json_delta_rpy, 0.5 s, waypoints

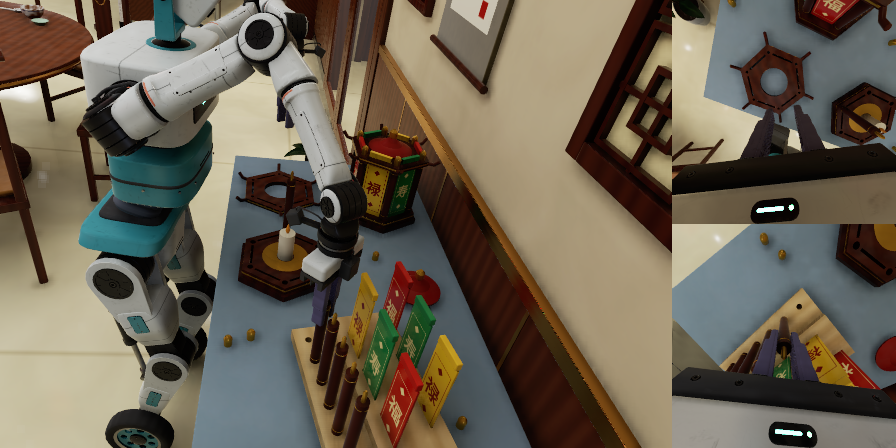R 470 -376 166, 0 1 -100, 52 86 1, 21. L 299 250 273, 0 0 -100, 64 -77 0, 35. Base. Camera 431 -1027 834, 4 82 -57, 99 5 15

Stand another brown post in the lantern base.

{"right": {"position": {"x": -0.4, "y": -0.8, "z": 51.7}, "grip": 0.00}, "base": {"forward": 0.0, "left": -0.1, "turn_left": 0.0}}
